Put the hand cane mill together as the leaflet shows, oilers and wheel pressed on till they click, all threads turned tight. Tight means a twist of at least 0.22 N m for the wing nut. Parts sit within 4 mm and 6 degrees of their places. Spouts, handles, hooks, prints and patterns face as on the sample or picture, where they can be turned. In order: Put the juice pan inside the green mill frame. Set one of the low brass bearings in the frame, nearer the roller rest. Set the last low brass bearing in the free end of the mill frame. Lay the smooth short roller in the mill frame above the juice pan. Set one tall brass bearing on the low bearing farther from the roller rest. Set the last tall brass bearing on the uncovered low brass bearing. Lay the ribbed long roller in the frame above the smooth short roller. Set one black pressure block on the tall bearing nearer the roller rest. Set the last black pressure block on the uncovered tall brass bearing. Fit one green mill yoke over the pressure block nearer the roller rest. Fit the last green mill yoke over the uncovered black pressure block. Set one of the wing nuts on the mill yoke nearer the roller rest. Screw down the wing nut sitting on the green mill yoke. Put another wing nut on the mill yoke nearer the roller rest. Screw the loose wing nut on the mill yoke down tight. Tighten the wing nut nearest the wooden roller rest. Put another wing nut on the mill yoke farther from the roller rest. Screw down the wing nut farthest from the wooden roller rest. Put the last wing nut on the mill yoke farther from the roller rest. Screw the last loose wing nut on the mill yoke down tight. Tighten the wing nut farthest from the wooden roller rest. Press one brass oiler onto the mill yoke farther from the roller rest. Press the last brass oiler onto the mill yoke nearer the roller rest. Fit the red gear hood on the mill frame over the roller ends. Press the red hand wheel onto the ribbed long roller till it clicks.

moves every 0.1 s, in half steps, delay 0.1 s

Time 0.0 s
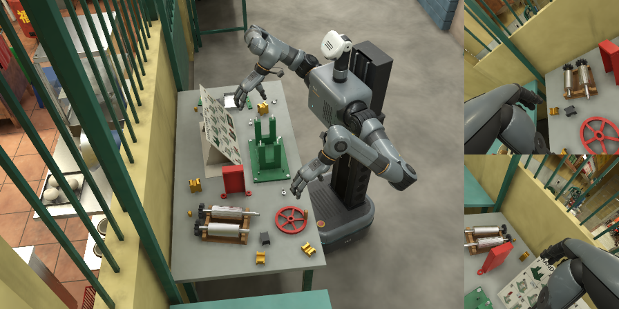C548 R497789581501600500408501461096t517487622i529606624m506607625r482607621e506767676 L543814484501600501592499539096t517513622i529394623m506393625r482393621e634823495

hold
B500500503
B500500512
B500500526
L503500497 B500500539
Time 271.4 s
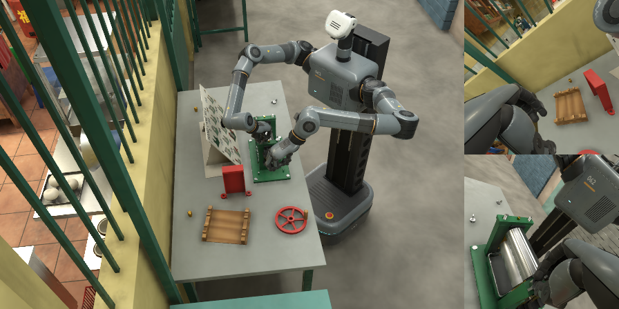C548 R503839575500600500582500558006t516539621i524555623m506568626r487542558e497769639 L518804504501600500596499528042t517483624i526424625m506424624r487460567e630772513

R494510499500542500500t500507498i500502501m500487496r500501499
R496510501500542500500t502503499i500501501m500490497e490496529
R496510501499542498500t503500500i500501501m500497499e490494529
R497510500500542500500t504498501i500503501m500501500
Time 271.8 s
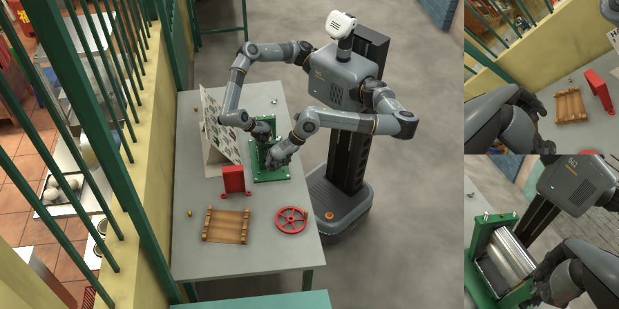C548 R503839575500600501594500534000t513541621i524555622m506558623r486543557e495768643 L518804504501600500596499528042t517483624i526424625m506424624r487460567e630772513

R496510501500542500500t505496502m500502501r500499501
R496510501500542500500t505495502i500505502m500503501r500499502 L499502498
R496512501500544500500t506494502r500499503
R496510501498542501500r500499503
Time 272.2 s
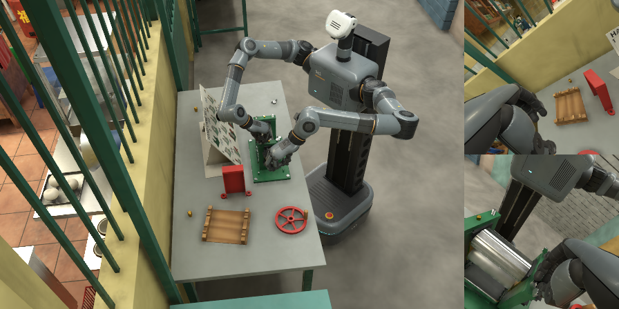C548 R503839575500600501600500501000t510541620i524555622m506560624r487542558e493766652 L518804504501600500596499528042t517483624i526424625m506424624r487460567e630772513

R496510501497532500500t507493503r500499503
R496510501499522498500i501506502r500499503
R496510501499518498500t508493503r500499503
R496510501500518500500
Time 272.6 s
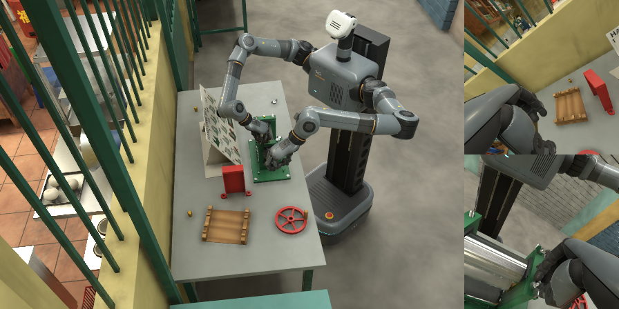C548 R503839575500600501598500482000t509541620i524554622m506561624r487541561e492766656 L518804504501600500596499528042t517483624i526424625m506424624r487460567e630772513

R496510501500518500500i501507502r500500502
R496510501500518500500
R496510501499518498500t508492503
R496510501499518498500
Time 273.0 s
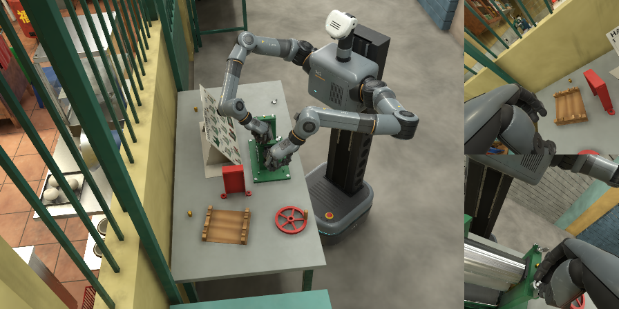C548 R503839575500600501596500471000t509541620i524554622m506561624r487541564e492765659 L518804504501600500596499528042t517483624i526424625m506424624r487460567e630772513

R496510501500518500500
R496510501500518500500
R496510501500516500500
R496510501500516500500r500500501
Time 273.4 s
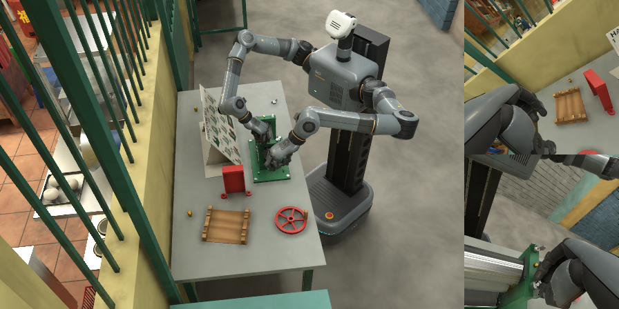C548 R503839575500600501592500461000t508541620i524555622m506561624r487541564e492764662 L518804504501600500596499528042t517483624i526424625m506424624r487460567e630772513

R496510501500518500500
R496510501500518500500
R496510501500518500500
R496510501500518500500
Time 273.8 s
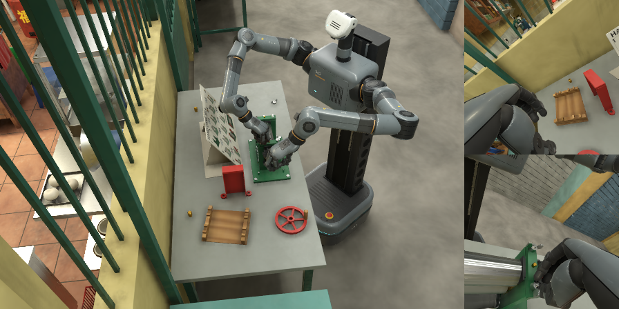C548 R503839575500600501588500453000t508541620i524555622m506561624r487541565e492764664 L518804504501600500596499528042t517483624i526424625m506424624r487460567e630772513

R497502500500498500500
hold
hold
hold
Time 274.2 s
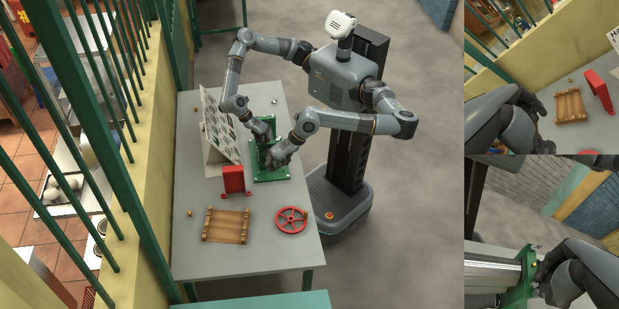C548 R503839575500600501588501453000t509541620i524555622m506561624r487541565e492764664 L518804503501600500596499528042t517483624i526424625m506424624r487460567e630772513

hold
R497502500500464500500t506493503
R498502501502432499500t506491503i501508503m500502501
R498502501502450499500t505486503i501511502m500506501r500500501
R498502501500482500500t504484503i501510501m500509501
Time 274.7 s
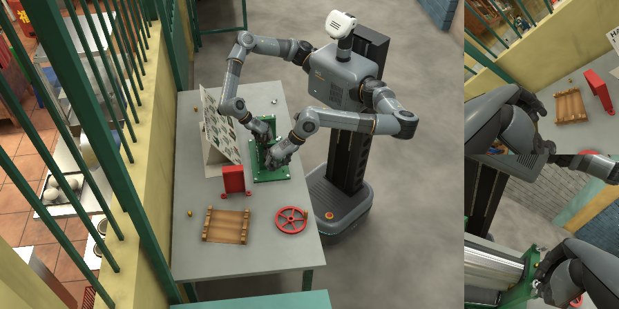C548 R504839574500600501598500481006t513539621i525561625m506562624r487541565e492766656 L518804503501600500596499528042t517483624i526424625m506424624r487460567e630772513

Rt503484502m500508500r500500501
R496502508t503485502i500504500
R498490504t504491500
R501476502
